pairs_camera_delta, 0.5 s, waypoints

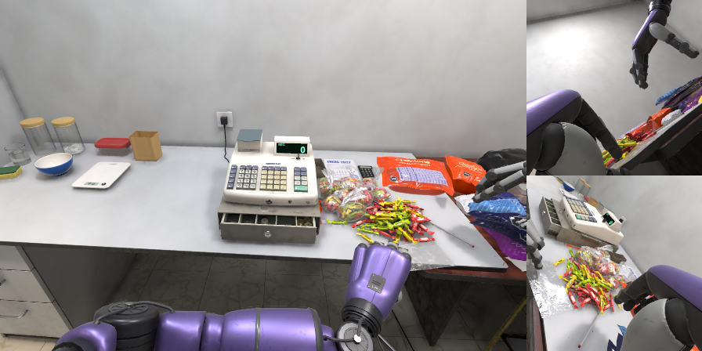R 731 115 801, -12 77 63, -65 -54 54, 168, tips 26 -19 216, 37 182 218, 7 183 219, -22 184 213, -49 181 180. L 394 270 840, 47 12 87, -31 95 4, 7, tips 27 -58 218, 28 -105 220, 10 -76 130, -17 -70 116, -37 -68 105. Camera 680, 0 -85 -52

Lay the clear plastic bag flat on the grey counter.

R: position x=+0 y=+0 z=+0 thumb thumb_x=+0 thumb_y=+0 thumb_z=+0 index index_x=+0 index_y=+0 index_z=+0 middle middle_x=+0 middle_y=+0 middle_z=+0 ring ring_x=+0 ring_y=+0 ring_z=+0 little little_x=+0 little_y=+0 little_z=+0 | L: position x=+0 y=-6 z=-3 rotation rx=+0.1 ry=+0.0 rz=+0.0 grip=-7 thumb thumb_x=-1 thumb_y=-10 thumb_z=+0 index index_x=+0 index_y=+12 index_z=+0 middle middle_x=+1 middle_y=+0 middle_z=+0 ring ring_x=+0 ring_y=+0 ring_z=+0 little little_x=+1 little_y=+0 little_z=+0
